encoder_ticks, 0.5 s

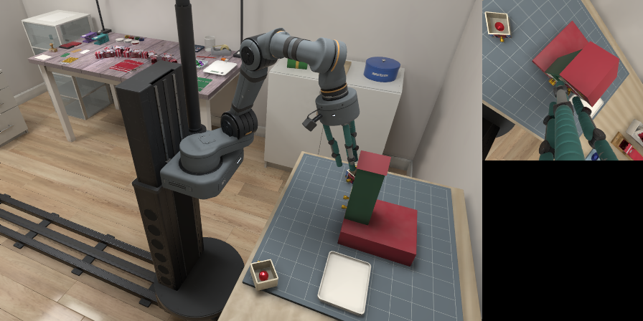R joints -56 81 11 75 -18 91 -144, 538 -7 244, 34 1 -94, 94 0 34, 36. Torso joints 668. Base. Camera 561 -795 804, -32 73 -61, 92 40 0
1416,2973,2174,2901,1846,3081,413,36,668,0,0,2048

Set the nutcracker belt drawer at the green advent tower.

1418,2967,2179,2895,1848,3079,416,36,668,0,0,2048
